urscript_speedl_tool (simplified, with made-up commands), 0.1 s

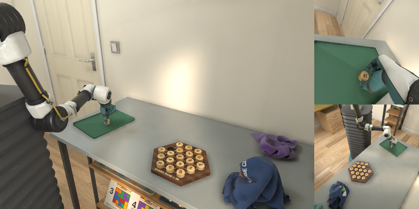R -295 549 1056, 0 100 0, -10 0 100, 19, tips 15 23 125, 15 70 125, 7 43 74, -10 41 66, -22 40 59. Base. Camera 1359, 0 40 92, 100 1 0

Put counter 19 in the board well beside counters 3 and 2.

speedl(in_tool([0.000, 0.001, 0.003, 0.00, 0.01, 0.04]), a=5)
rq_move(220)
set_thumb([0.001, 0.024, 0.000])
set_index([0.000, -0.014, 0.001])
set_middle([0.000, 0.000, 0.000])
set_ring([0.000, 0.000, 0.000])
set_little([0.000, 0.000, 0.000])
set_base([0.000, 0.000, 0.00])
